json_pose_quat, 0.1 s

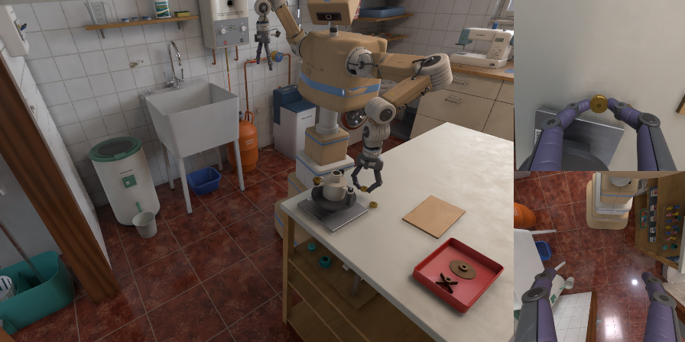R 337 -84 387, 0 0 -100, 0 100 0, 126, tips 0 -74 146, 0 74 147. L 219 557 45, 0 0 -100, -48 88 0, 21, tips 0 18 146, 0 -19 146. Base. Camera 898 1208 702, -30 -78 -55, -92 39 -5
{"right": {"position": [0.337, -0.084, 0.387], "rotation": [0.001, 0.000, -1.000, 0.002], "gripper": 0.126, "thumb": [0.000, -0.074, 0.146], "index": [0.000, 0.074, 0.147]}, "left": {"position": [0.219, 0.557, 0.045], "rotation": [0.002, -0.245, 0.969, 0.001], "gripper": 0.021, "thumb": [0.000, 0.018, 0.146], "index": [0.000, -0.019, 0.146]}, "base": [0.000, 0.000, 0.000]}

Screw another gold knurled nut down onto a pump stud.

{"right": {"position": [0.337, -0.083, 0.387]}, "left": {"position": [0.219, 0.558, 0.051], "rotation": [0.001, -0.266, 0.964, 0.000], "gripper": 0.006, "thumb": [0.000, 0.005, 0.141], "index": [0.000, -0.001, 0.139]}}
